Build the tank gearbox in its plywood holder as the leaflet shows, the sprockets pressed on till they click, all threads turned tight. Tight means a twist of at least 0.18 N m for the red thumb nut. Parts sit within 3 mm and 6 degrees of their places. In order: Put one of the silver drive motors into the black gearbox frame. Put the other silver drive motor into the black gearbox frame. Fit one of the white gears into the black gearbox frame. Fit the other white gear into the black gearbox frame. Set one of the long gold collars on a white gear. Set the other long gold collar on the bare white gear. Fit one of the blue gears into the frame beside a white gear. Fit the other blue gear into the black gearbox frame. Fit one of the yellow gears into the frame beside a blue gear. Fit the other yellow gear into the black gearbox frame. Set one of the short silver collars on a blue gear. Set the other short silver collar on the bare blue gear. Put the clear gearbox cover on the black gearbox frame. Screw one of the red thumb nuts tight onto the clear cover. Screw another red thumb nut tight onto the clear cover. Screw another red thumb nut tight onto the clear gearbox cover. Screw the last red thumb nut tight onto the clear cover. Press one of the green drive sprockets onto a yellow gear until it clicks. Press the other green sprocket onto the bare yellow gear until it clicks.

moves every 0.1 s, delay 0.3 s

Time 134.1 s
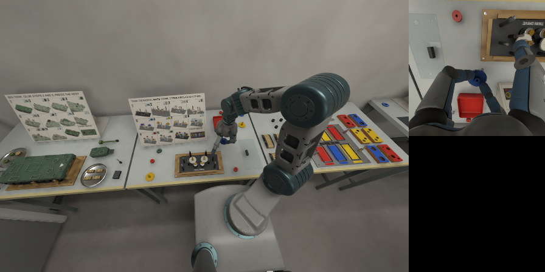C555 R527659354500600501418499557022t500480657i602500653m500522658r394500652e559549307

R473499469499467500500
R479501476499478500500
R485503483499489500500
R491505490500496500500
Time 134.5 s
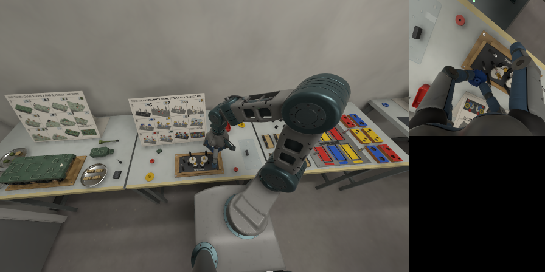C555 R513658337500600501400500498022t500480657i598500656m500522658r399500654e556547303

R496506495
R499506499
R500504500
R500502500
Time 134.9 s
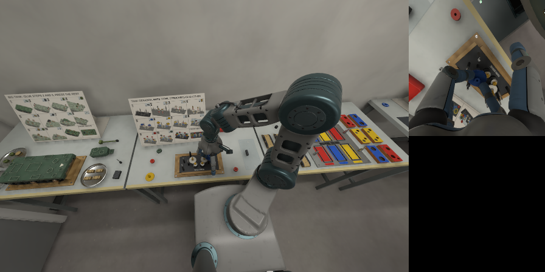C555 R507660331500600500402500482022t500480657i597500656m500522658r401500655e554547303

hold
hold
hold
R501501501
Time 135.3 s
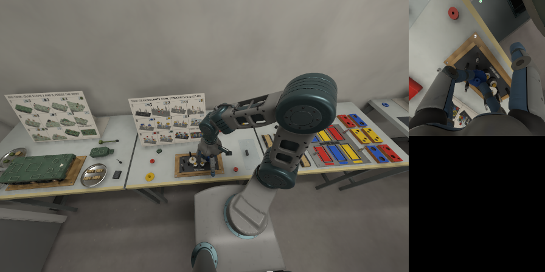C555 R507661331500600500402500482022t500480657i597500656m500522658r401500655e553548303

R502501501
R502502500
R500503500
R500504500
R500504500
R500504500
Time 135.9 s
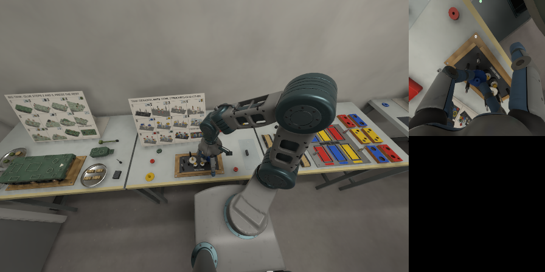C555 R507662331500600500402500482022t500480657i597500656m500522658r401500655e553548304

R500504500
hold
hold
R500500500
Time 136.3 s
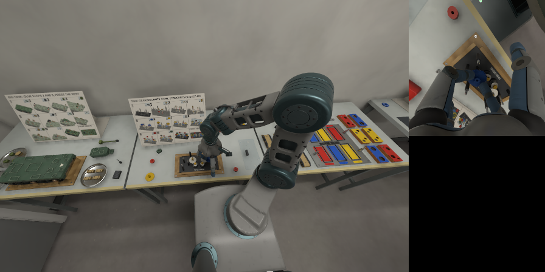C555 R507664331500600500402500482022t500480657i597500656m500522658r401500655e551548304

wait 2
R500506500e497504500
R500513500
R500514500
R500511500
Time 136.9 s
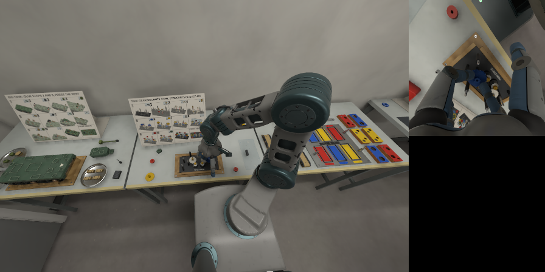C555 R507664331500600500402500482022t500480657i597500656m500522658r401500655e551549304

R500508500
R500506500m500487494
Rt500504498i507500496m500491496r494500497
Rt500499499i518500489m500498498r483500489
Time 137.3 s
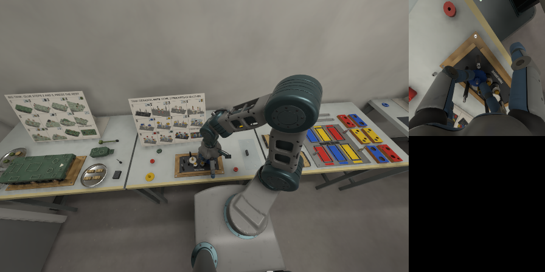C555 R507670331500600500402500482022t500480657i597500656m500522658r401500655e548550306

Rt500495500i519500488m500503500r481500488
Rm500504500
Rt500496501i512500491r488500490
Ri509500493
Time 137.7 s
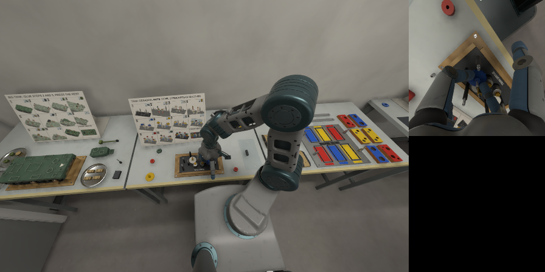C555 R507671331500600500402500482023t500479657i607500650m500521657r392500650e547551307

hold
Ri503500497
hold
hold
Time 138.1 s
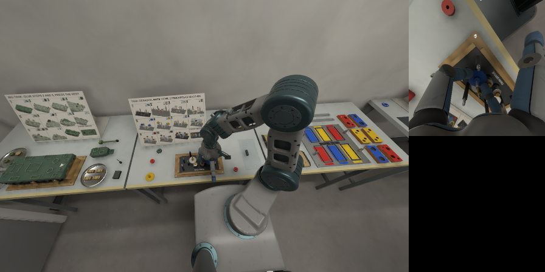C555 R507671331500600500402500482031t500475657i622500640m500525657r377500640e547551307

R500491500
R501480501
R504469505
R508464513499502500500
R517473528499510500500
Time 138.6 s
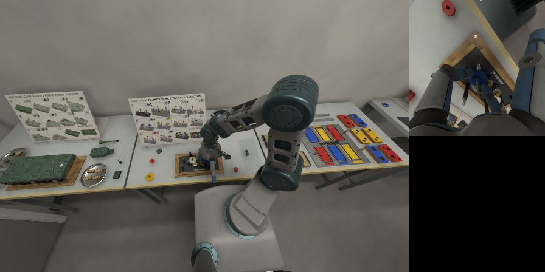C555 R507668331500600500402500482031t500475657i624500638m500525657r376500638e550549305

R526488541500518500500
R530500548500522500500
R530505550500523500500
R531507550500524499500
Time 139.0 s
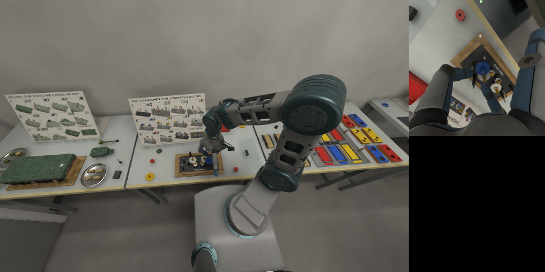C555 R512657339500600500400500491031t500475657i624500638m500525657r376500638e557548304

R531507549501523499500
R530507549501523500500
R530507549501523500500
R530508549501523500500e505516530
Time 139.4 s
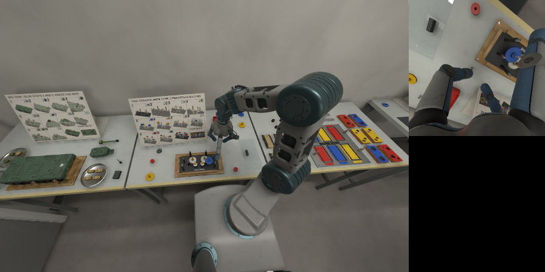C555 R525658360500600499403500525031t500475657i624500638m500525657r376500638e557551313

R530507549501523500500e506518532
R531507548501523500500e506518533
R530507549501523499500e505519533
R529508549501523499500
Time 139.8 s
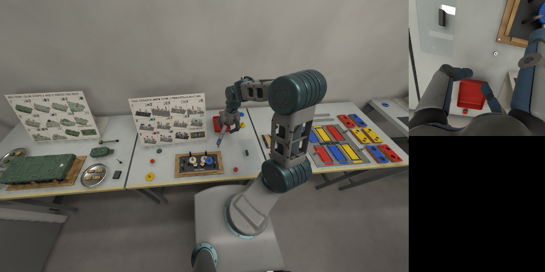C555 R536661378500600499414500551031t500475657i624500638m500525657r376500638e558555323

R530507549501523500500
R530507549501523500500
R530507549501523500500
R529507549501523499500
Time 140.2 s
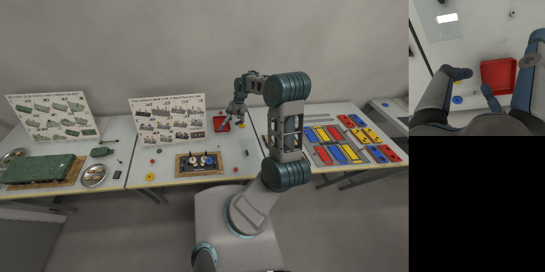C555 R550665401500600499440501580031t500475657i624500638m500525657r376500638e561566341

R529508548501522499500
R524509541501517500500
R519509532501512500500
R511510520
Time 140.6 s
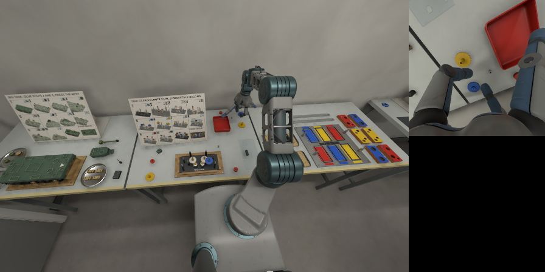C555 R562667421500600499469501595031t500475657i624500638m500525657r376500638e563580356

R504511510
R501508503
hold
R500500500
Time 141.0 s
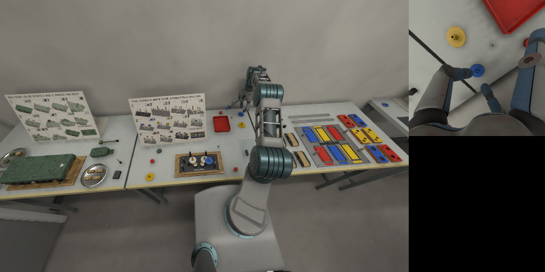C555 R569671432499600499484501599031t500475657i624500638m500525657r376500638e564590363

hold
hold
R499507500
R499515499
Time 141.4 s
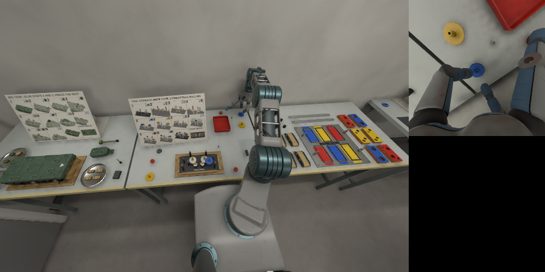C555 R570673433500600500483500599031t500475657i624500638m500525657r376500638e564591363

R499520499
R500519499
R500515500
R500511500
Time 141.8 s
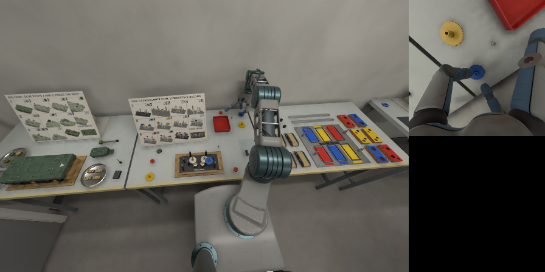C555 R569677433500600500483500599031t500475657i624500638m500525657r376500638e564593364

hold
hold
Rt500499500
R500500500t500505500m500495500
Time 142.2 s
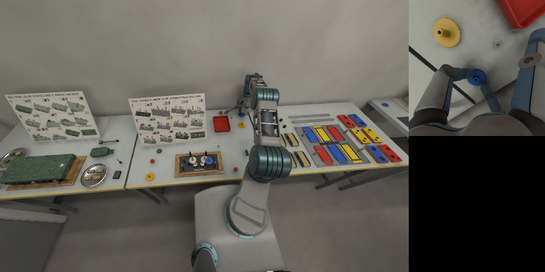C555 R569683433500600500483500599031t500475657i624500638m500525657r376500638e564596365

hold
Rt500505500m500495500
Rt500505500m500495500
Rt500501500m500499500
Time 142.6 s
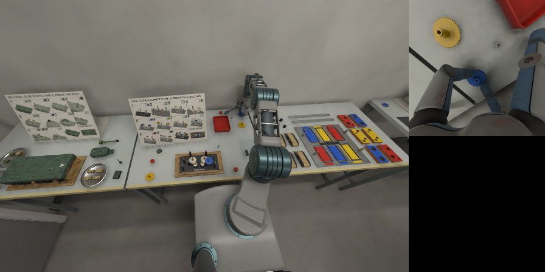C555 R569683433500600500483500599025t500478658i624500638m500523658r376500638e564596365

Rt500504498i499500501m500494497r501500500
Rt500507496i496500504m500489494r504500503
Rt500508495i493500506m500487493r507500506
R500499500i493500506r507500505
R500492500i493500506r507500505
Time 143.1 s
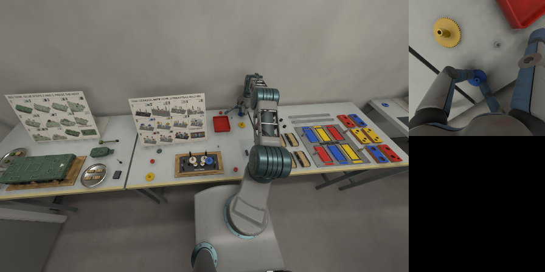C555 R569683433500600500483500599023t500480658i624500638m500521658r377500639e564595365

R499483499i493500505r507500505
R494473492500499500500i493500505r507500505e501480490
R486467484500497500500t500508497i494500504r507500505
R475472472500491500500i493500505r507500505
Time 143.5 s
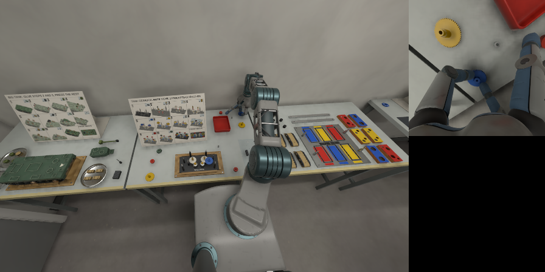C555 R569680433500600500483500599023t500480657i615500646m500522658r386500646e564594364

R466481462500485500500i493500504r507500504
R462488457499483500500i495500503r508500504
R462490456499483500500i499500500m500487494r508500504
R461492456499482500500i498500501r506500503
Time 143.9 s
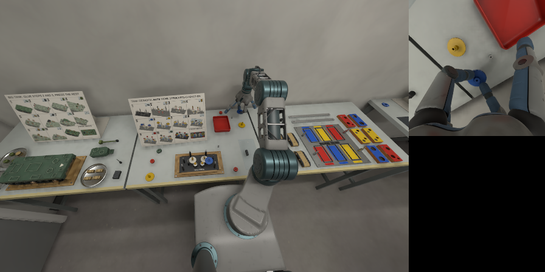C555 R562669425500600501475499597023t500479657i608500651m500521658r393500651e563582358

R461492456499482500500i497500501
R461491456499482500500i496500502
R461491457499482501500
R461492457499482501500i495500502r501500501
